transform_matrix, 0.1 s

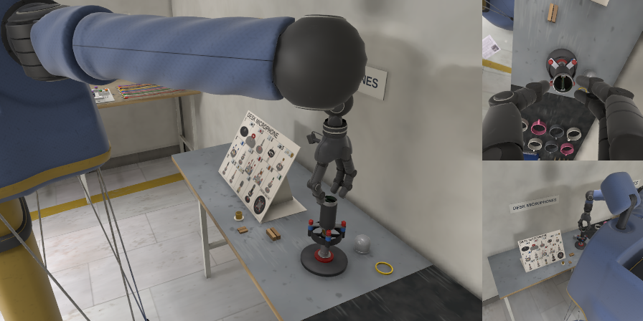R 637 -503 242, 2 0 -100, 100 3 2, 46, tips 0 -35 176, 15 34 178, -15 34 178. Base. Camera -54 -1106 797, 50 74 -45, 82 -57 -3
matrix: -0.026 0.999 0.020 0.637 1.000 0.026 -0.001 -0.503 -0.001 0.020 -1.000 0.242; gripper: 0.046; thumb: 0.000 -0.035 0.176; index: 0.015 0.034 0.178; middle: -0.015 0.034 0.178
base: 0.000 0.000 0.000

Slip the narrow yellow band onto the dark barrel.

matrix: -0.026 0.999 0.017 0.638 1.000 0.027 -0.001 -0.502 -0.002 0.017 -1.000 0.251; index: 0.015 0.033 0.178
